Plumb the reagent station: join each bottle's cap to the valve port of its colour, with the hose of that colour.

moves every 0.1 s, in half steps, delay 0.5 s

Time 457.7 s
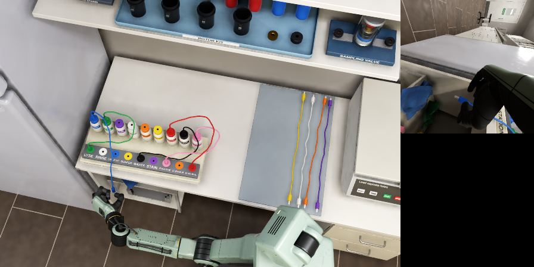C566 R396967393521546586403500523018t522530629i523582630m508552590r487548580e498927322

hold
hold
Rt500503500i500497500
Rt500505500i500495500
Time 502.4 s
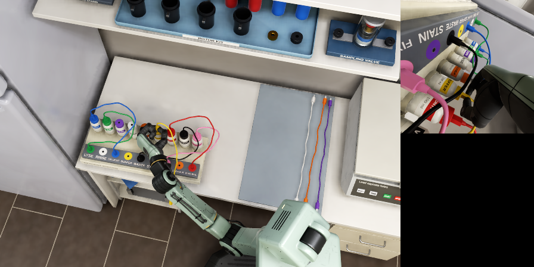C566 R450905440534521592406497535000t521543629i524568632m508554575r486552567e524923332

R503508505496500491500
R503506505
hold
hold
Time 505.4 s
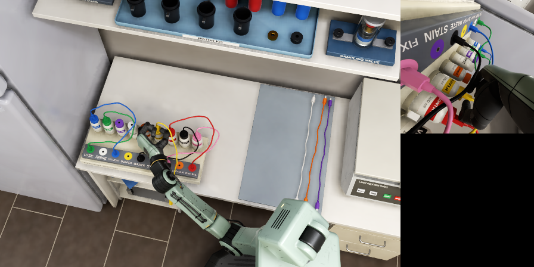C566 R450906440535520592406500535010t522536629i523577630m508553588r486549578e524923332

R495494475
R497496485
hold
hold
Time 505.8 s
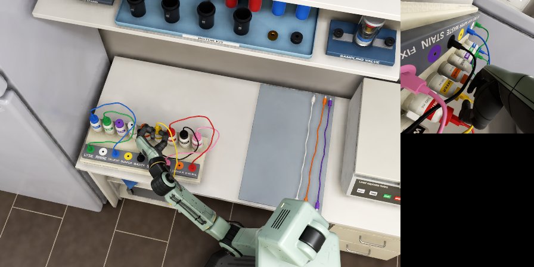C566 R449905436534520592406500535010t522536629i523577630m508553589r486549579e524923331

hold
hold
R498498491t500497500i500502500
R497496483t500494500i499506500
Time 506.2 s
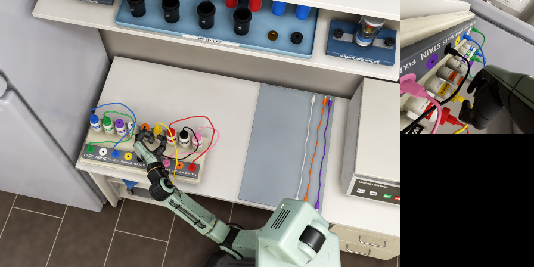C566 R448904432535520592406500535010t522536629i523577630m508553589r486549580e524923329

R495496473t500490501i499509500
R491494462t500489501i499510500
R485492440t498489506i498510506
R482488417t496491508i498508508
R479486398i498506508
R478486392i499503504
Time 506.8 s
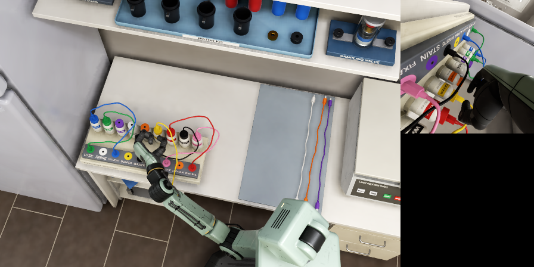C566 R448903430535520592406500535016t522532629i523581630m508553590r486549580e524924328

R480488406t500499502
R485492430
R493496464t501500501
R498498489
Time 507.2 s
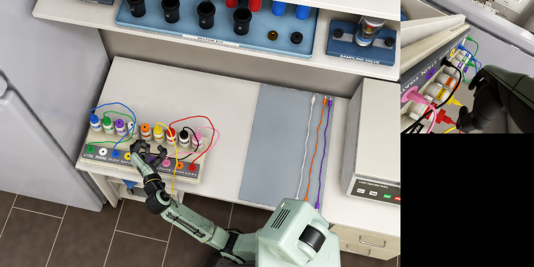C566 R444901415534520592406500535036t520519636i521594637m508553590r486549580e524925322

hold
hold
R504512491498500500500t501501497i501498497
R511526478496498501500t502505491i502495492
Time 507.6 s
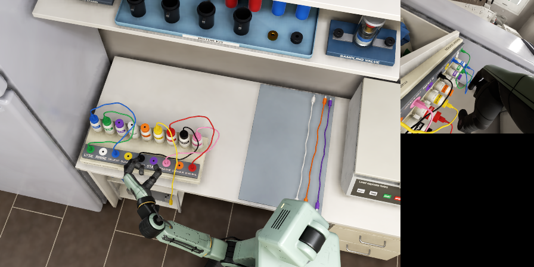C566 R441899396534520592406500535038t519517639i520596640m508553590r486549580e523925318

R520546459491496502500t502508491i502492491
R529564445489496504500t502510493i502491494
R532578443489496504500t500501501i500499500
R530582451489496504500t501509497i501491497m500500497r500500497
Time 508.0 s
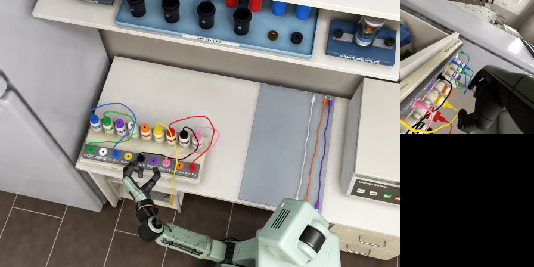C566 R441899396535520592406500535038t520517639i520596640m508553590r486549580e523925317

R527584465489496504500t500497499i500497499m499500500r500499500
R523586476487496504500t500499498i500497499
R522586484487496504500t500500501i500501501m500500502r500500501
R521584488489496504500t501506499i501494499m500500499r500501499
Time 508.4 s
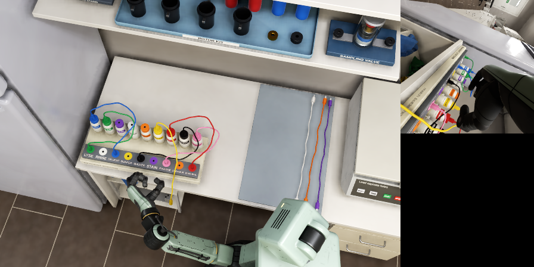C566 R445911386531527591405500532024t522527629i522586631m508553590r486549580e535928313

R521584488491496504500t502516495i503484494m500500496r500500497
R521584488489496504500t500501500i500501501m500500501r500500501
R519580487489496504500i499507502m500500502
R518574489491496502500r500500502
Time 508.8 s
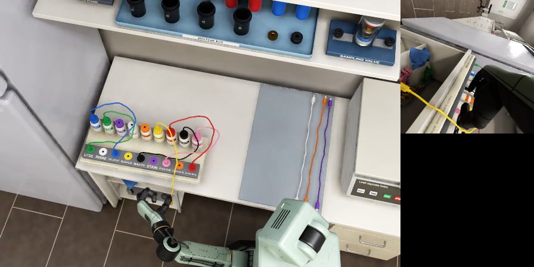C566 R451930379527536589404500529022t522526628i523582630m507553589r486548580e548930311

R514554492493496503500
R509534496
R504516499
R500504500498500500500
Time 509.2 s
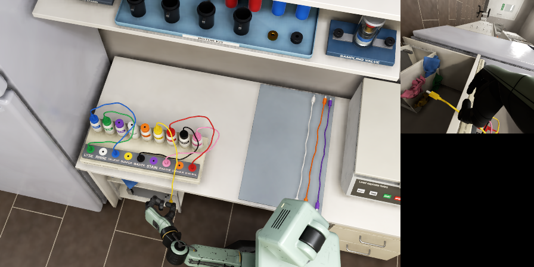C566 R455949376524543587404499527010t523535627i524576629m508553588r486548579e557930310

R500500500
hold
R500502500
R501510506500500502500
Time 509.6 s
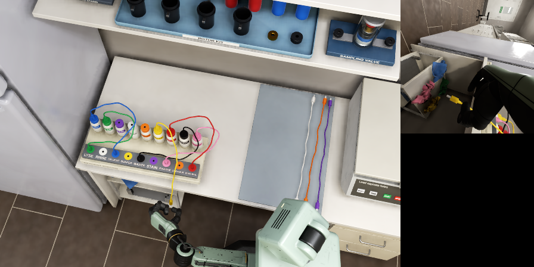C566 R458960374521547586403499525018t522530629i523582630m508553590r486548580e561930310

R504520513
R506526520500500502500
R506524524
R505516525
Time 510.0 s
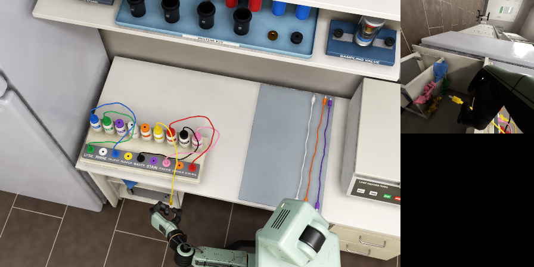C566 R458960374521547586403499525018t522530629i523582630m508553590r486548580e561930310

R505508525
R506506522
R503504515
R503502507
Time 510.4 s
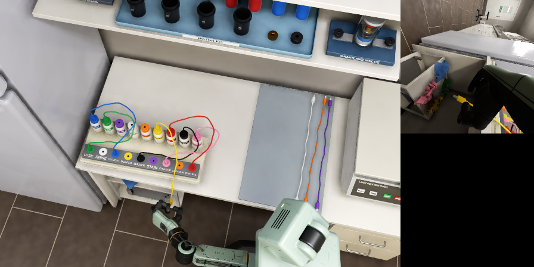C566 R459965378521548585403498525018t522530629i523583630m508553590r486548580e561930309

hold
hold
hold
Rt500503500i500497500
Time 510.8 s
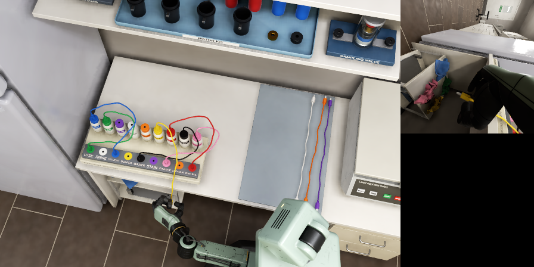C566 R460967383521548585403498525018t522530629i523583630m508553590r486548580e561930309

Rt500505500i500495500
hold
Ri500495500
Ri501495500
Rt500501500i501495500
Rt500502500i501495500
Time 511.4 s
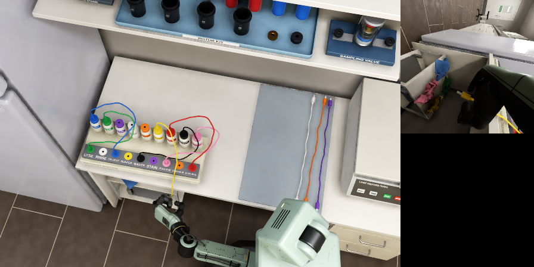C566 R460967383521548585403498525015t522533629i523580630m508553590r486548580e561930309

Rt500503500i500495500
Rt500503500i500495500
Rt500503500i500495500
Rt500499500i500499500
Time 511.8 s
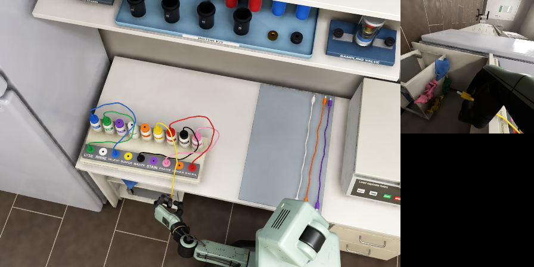C566 R460967383521548585403498525009t522536629i524574630m508553590r486548580e561930309

Rt501509495i502491494m500500498r500500498
Rt502519489i504483488m500500496r500500496
Rt503525485i505477484
Rt504523488i505478486m500500496r500500496
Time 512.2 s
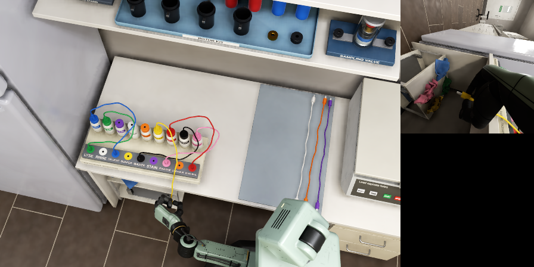C566 R460967383521548585403498525004t522538629i524569631m508553590r486548580e561930309

Rt504523489i505477485m500500496r500500497
Rm500500496r500500497
Rm500500496r500501497
Rm500500496r500501497
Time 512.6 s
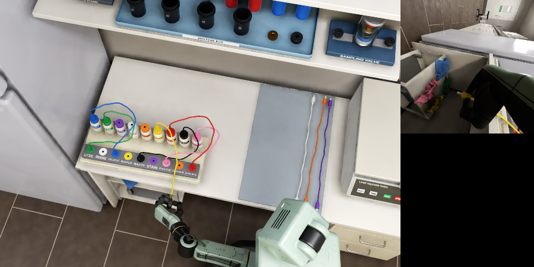C566 R460967383521548585403498525000t522541626i525568629m508553586r486548577e561930309

hold
Rt504523488m500500497r500501497
hold
R498492498m500501498r500501498
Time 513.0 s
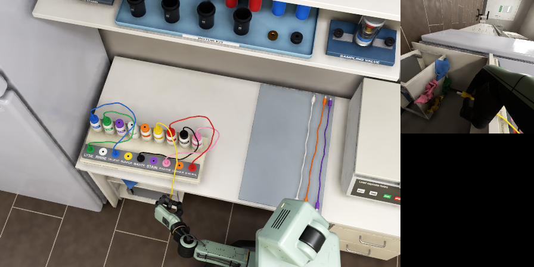C566 R460967383521548585403498525000t522542627i525567630m508553581r486549573e561930309

R497480493m500501498r500501498
R498470489
R498466489
R498474491
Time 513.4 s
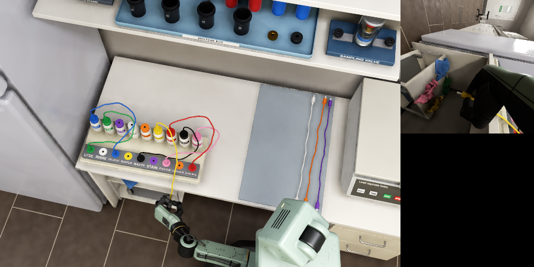C566 R460967383521548585403498525000t522542627i525567630m508553577r486550569e561930309

hold
hold
hold
R492486500
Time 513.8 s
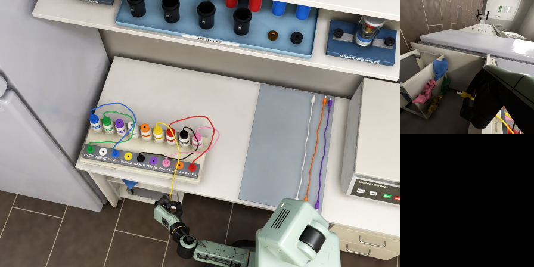C566 R459961381520548585403498525000t522542627i525567630m508554575r486551567e562930309

R484470501502502500500
R469446504506504499500
R456426506508504500500
R447412508510504500500
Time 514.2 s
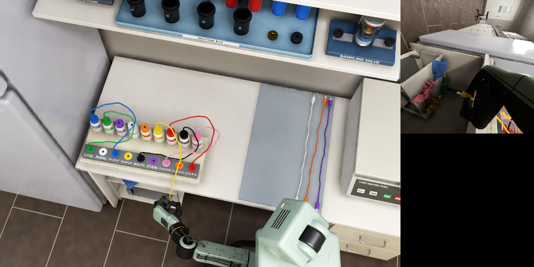C566 R459960381521548585403498525000t522542627i525567630m508554575r486551567e562930309

R445410512510506500500
R441412521513506498500
R437416530513506498500i505476483r500501500
R433420538510506500500
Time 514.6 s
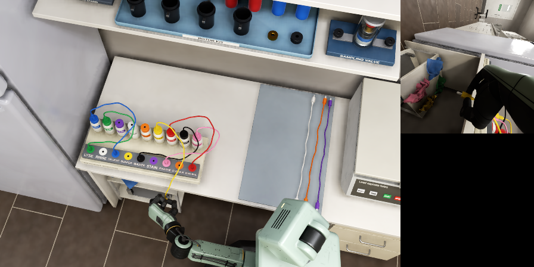C566 R453948382522544587404497526000t522542627i525567630m508554575r486551567e554930311

R432422544510504500500
R432422548512504500500
R432424546512504500500
R436430547510504500500
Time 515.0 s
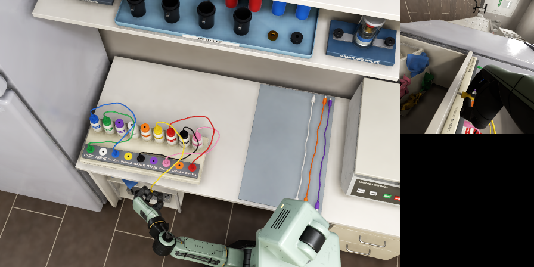C566 R440929386526537589405495530000t522542627i525567630m508554575r486551567e536928314

R444440548510502500500
R464460550508502500500
R483482548
R497498538
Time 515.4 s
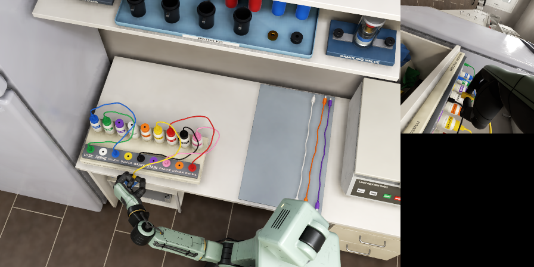C566 R425911396530529591406492534000t522542627i525567630m508554575r486552567e516922319

R503504525502498500500
R504504511
R502502502
hold
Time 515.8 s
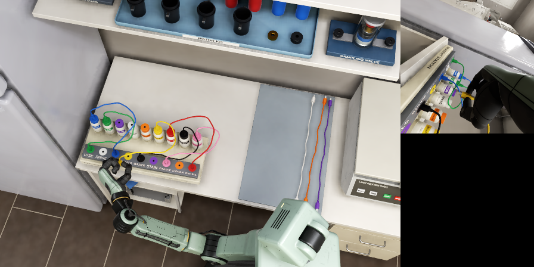C566 R416902407533524591407491536000t522542627i525567630m508554575r486552567e504916324

hold
R500514498
R500530498
R500546498500500502500
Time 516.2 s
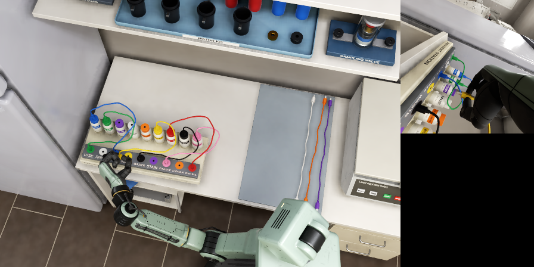C566 R417902410532523592407491535000t522542627i525567630m508554575r486552567e505916325

R500556500
R503556507
R503548515500498500500
R505532527
R508518534
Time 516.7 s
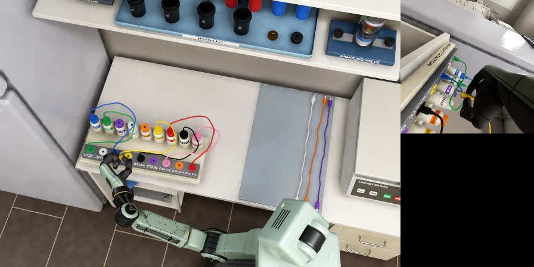C566 R417907410532524592407490535000t522542627i525567630m508554575r486552567e506917325

R508508534
R506502532
R506502524
R504504513
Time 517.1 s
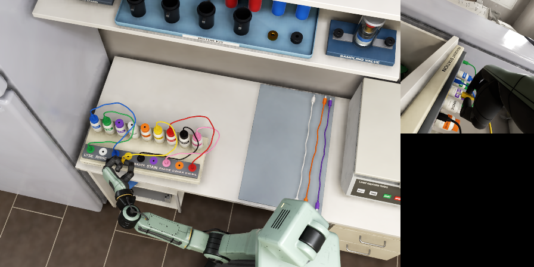C566 R417918412532524592407490535000t522542627i525567630m508554575r486552567e509918325

R503506505
R502506500t504522489i505476482
R500508500
R500510500
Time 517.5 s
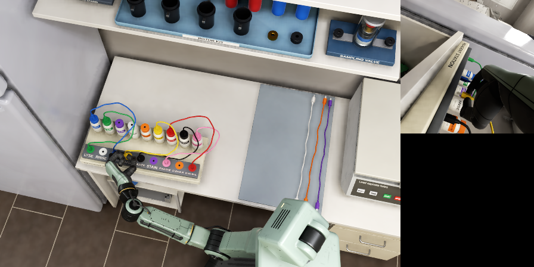C566 R418920420532524592407490535000t522542627i525567630m508554575r486552567e509918328

R500508500
R500508500
hold
hold
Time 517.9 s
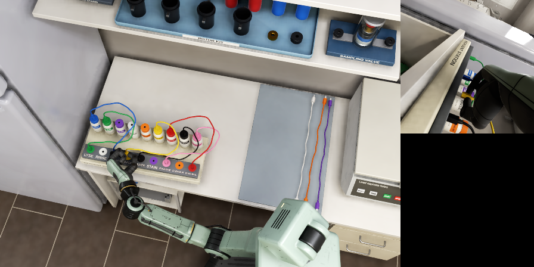C566 R419921421531524592407490535000t522541627i525567630m508554575r486552567e509918328

hold
R502510500
R502514500
R502518500500500502500
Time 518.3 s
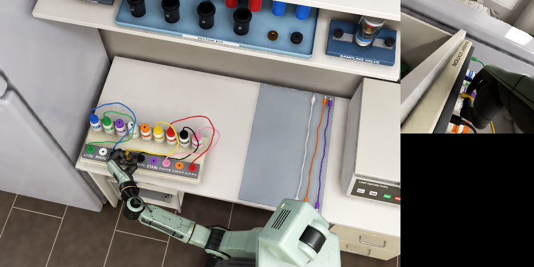C566 R419923421531524592407489535000t522542627i525567630m508554575r486552567e509918328

R504518501
R504522501
R504526503500502500500
R504532503
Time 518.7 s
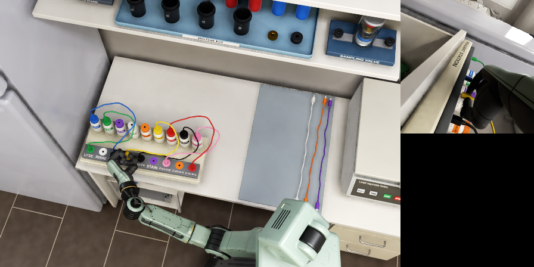C566 R419923421531524592407489535000t522542627i525567630m508554575r486552567e510918328

R506534503t505523487i505477484
R506536503498500498500
R506538503
R505532505499502496500
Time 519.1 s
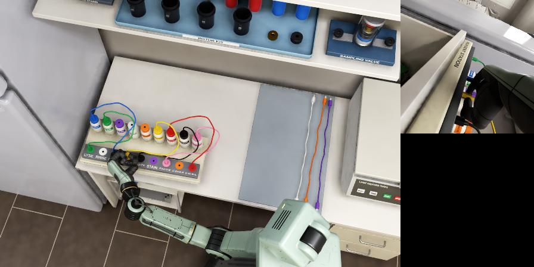C566 R419924421531524592407487535000t521542627i525567630m508554575r486552567e510918328

R505524505499502494500
R503516505500502492500
R501510504
R501510504499502494500
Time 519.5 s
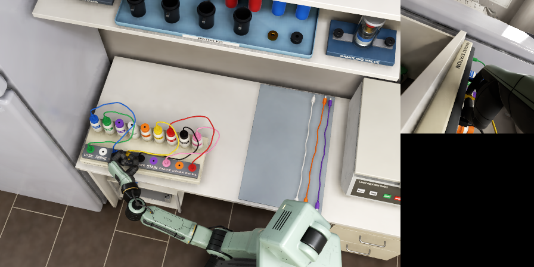C566 R419926420530525592407485534000t519543626i525568630m508554575r486552567e511919328

hold
hold
R500502502500500500500
hold
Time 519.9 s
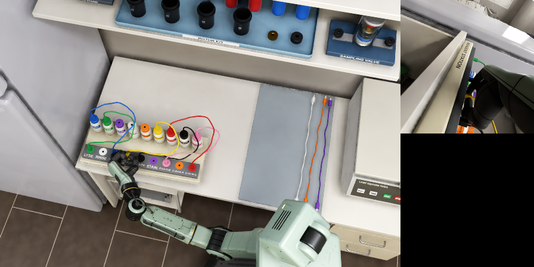C566 R419926420530524592407486534000t520542627i525568630m508554575r486552567e511919328

hold
hold
R500500500500500500500
hold
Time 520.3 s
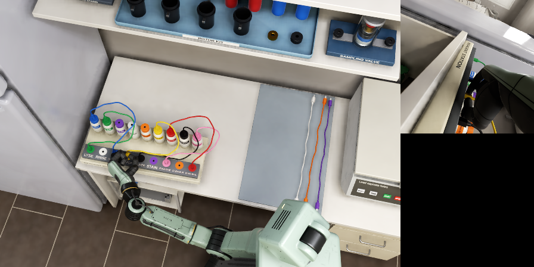C566 R419925421530525592407487534000t521542627i525568630m508554575r486552567e511919327

hold
hold
Rt504522488i504478485
R500504502500502498500t502511495i502488494
R502508502501504496500t500499500i500499500
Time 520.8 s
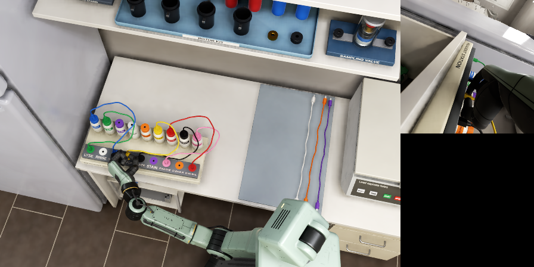C566 R419925421529525592407487533000t521542627i525568630m508554575r486552567e511919327

R504510503i499500500
Ri500500499
R503508505498502498500t501500500i501500499
Rt501499500i501501499
Rt501495500i500505499m500500501r500499501
Rt501493501i499508500m500499507r500498506
